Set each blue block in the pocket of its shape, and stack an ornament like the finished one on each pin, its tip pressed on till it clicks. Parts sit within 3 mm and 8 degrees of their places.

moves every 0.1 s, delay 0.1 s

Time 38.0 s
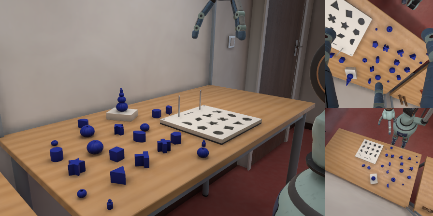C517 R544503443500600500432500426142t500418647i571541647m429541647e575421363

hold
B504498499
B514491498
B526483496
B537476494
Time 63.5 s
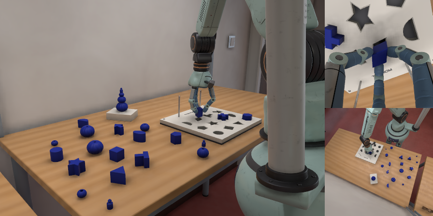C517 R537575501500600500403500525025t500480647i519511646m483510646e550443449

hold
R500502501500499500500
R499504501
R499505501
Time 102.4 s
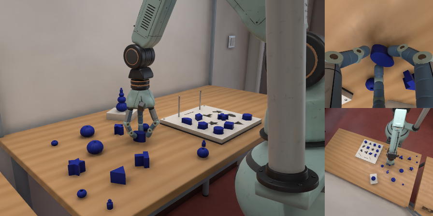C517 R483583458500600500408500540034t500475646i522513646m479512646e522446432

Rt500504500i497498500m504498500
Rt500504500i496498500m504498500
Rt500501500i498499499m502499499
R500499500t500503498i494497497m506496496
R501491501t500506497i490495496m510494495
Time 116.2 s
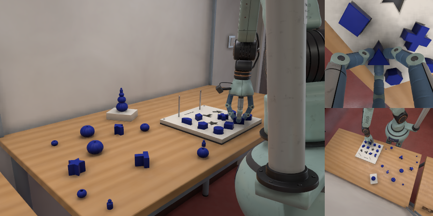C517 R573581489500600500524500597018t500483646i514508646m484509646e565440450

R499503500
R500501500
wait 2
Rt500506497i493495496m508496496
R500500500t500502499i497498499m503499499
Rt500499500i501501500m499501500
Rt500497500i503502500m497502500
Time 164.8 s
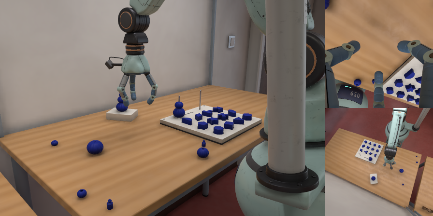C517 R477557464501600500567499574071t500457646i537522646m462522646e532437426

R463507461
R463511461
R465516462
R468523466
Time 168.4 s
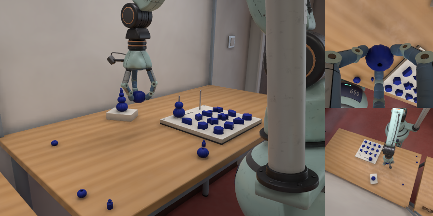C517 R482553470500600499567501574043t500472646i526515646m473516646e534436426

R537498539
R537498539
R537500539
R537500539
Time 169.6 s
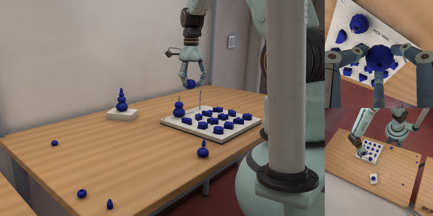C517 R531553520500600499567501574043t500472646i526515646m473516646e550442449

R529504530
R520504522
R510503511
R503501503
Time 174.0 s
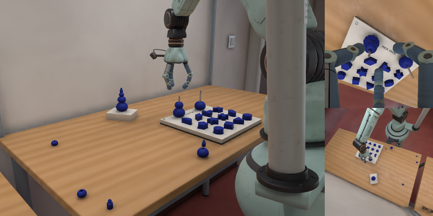C517 R514554514501600500567499574054t500465646i531518647m469518646e544443447

R456499471
R455499471
R455499471
R457500471
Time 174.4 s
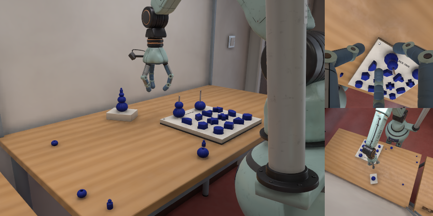C517 R492553499501600500567499574054t500465646i531517647m469518646e536443441

R457500472
R455500472
R455501471
R455502471
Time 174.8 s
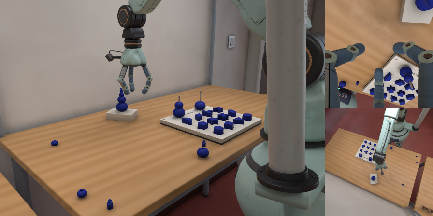C517 R473553487501600500567499574055t500465646i531517647m469518646e528444437

R456502471
R456503471
R456505472
R455507472
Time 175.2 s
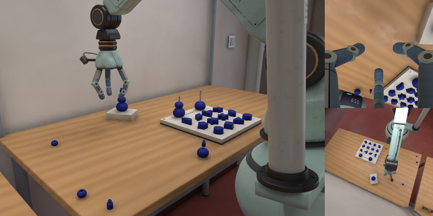C517 R453555474501600500567499574054t500465646i531517647m469518646e519449433

R456508472
R457511471
R457513472
R459517474
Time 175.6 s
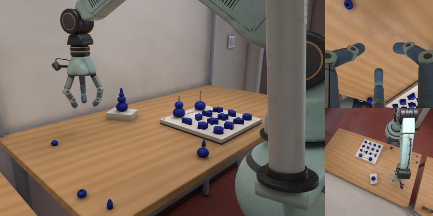C517 R434559462501600500567499574055t500465646i531517647m469518646e507458429

R460522475
R464530477
R471535481
R481535488
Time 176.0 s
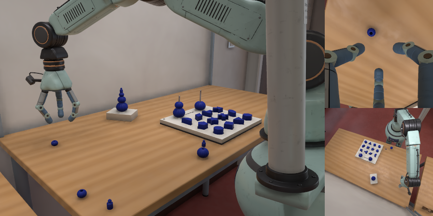C517 R418570451501600500567499574055t500465646i531517647m469518646e496472425

R491529495
R498517499
hold
hold
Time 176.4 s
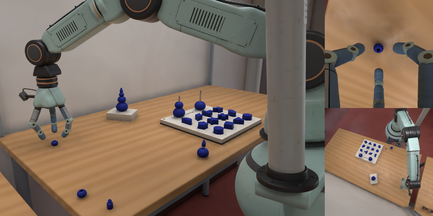C517 R414580449501600500567500574055t500465646i531517647m469518646e490483424

R500500500
R500501500t500504501i495497500m504498501
R500505500
R500510500t500504500i495497499m504498500
R500513500t500506500i495497500m505497500
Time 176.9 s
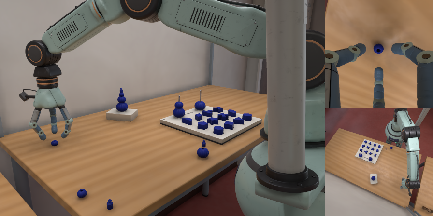C517 R414581449500600500567500574048t500468647i528516647m471516647e490483424

R500514500t500506500i495497500m505497500
R500513500t500505500i496498500m505497500
R500510500t500505500i495497500m505497500
Rt500505500i495498500m505497500
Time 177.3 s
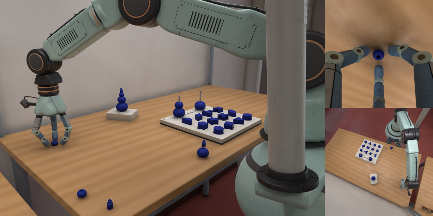C517 R415587449500600500567500574036t500474647i522513647m477513647e489486425

R500501500t500505500i495498500m505497500
Rt500505500i495497500m505497500
Rt500505500i495497500m505497500
Rt500505500i496497500m505497500
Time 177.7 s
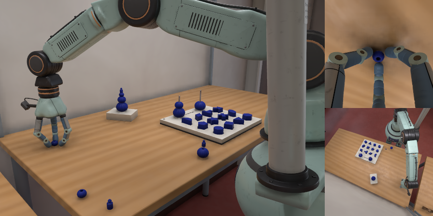C517 R415587449500600500567500574026t500480647i518510647m481511647e489487425

Rt500505500i495497500m505497500
Rt500502499i498499499m503499499
R500500500t500504497i494496496m507496496
R500493500t500508496i489494494m511494494
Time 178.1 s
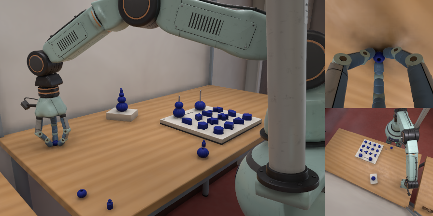C517 R415587449500600500567500574018t500484647i514508648m484509648e489487425

R501482501t500509496i488493494m511493494
R505468503i489494494m511494494
R512459506
R520458511
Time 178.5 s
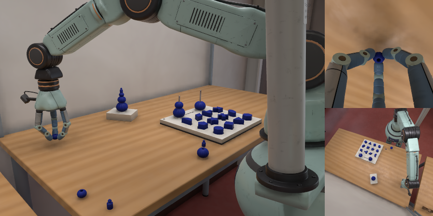C517 R415580450500600500567500574016t500484646i513508646m485508647e491481425

R529462515
R536467520
R540474522
R543481524
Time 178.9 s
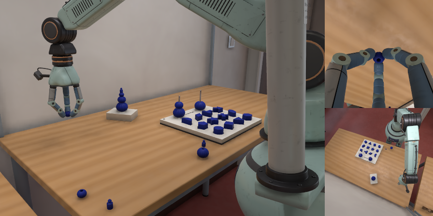C517 R427563456499600500567500574016t500484646i513508646m485508646e501464427

R544485525
R546489526
R546492525
R546495525
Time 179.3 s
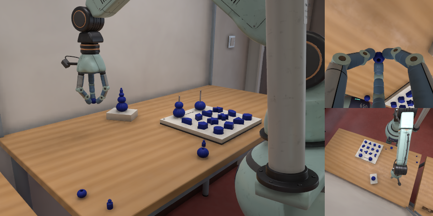C517 R446556467499600500567500574016t500484646i513508646m485508646e514451430

R546497526
R546499526
R546500526
R546500526
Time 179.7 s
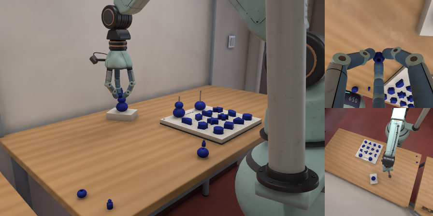C517 R466554478500600500567501574016t500484646i513508646m485508646e525444433

R546500526
R545500525
R546500526
R547501526
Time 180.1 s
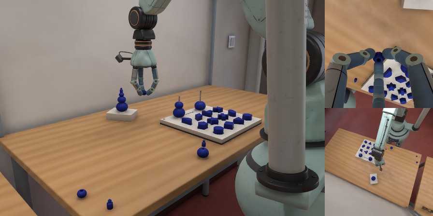C517 R486554489500600500567501574016t500484646i513508646m485508646e534441436

R545502525
R544502525
R543503524
R536504520
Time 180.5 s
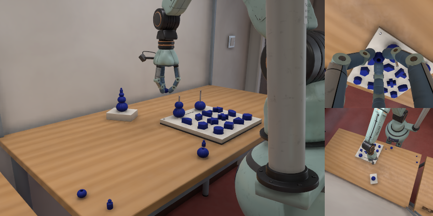C517 R506555500500600500567501574016t500484646i513508646m485508646e542439440

R525505514
R514504508
hold
hold
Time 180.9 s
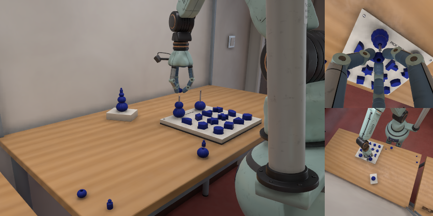C517 R518557507500600500567500574016t500484646i513508646m485508646e545440444

hold
hold
R498502501
R496505501
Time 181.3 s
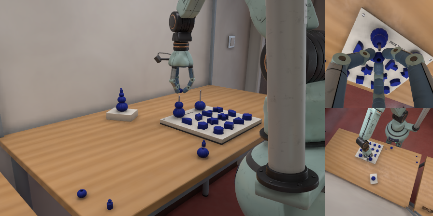C517 R518557507500600500567500574016t500484646i513508646m485508646e545440444

R497506501
R499506501
R500506501
R500508500i491493495
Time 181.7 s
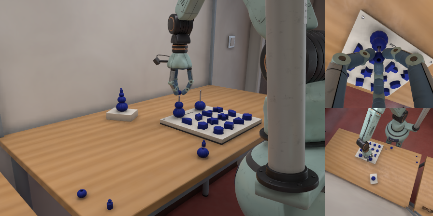C517 R517559507500600500567500574016t500484646i513508646m485508646e544441445

R500511500
R500514500
R499513500
R499510500
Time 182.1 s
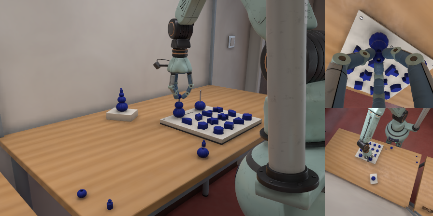C517 R518564507500600500567500574016t500484646i513507646m485508646e543443447

R500506500
hold
hold
Rt500506497i493495496m508496496
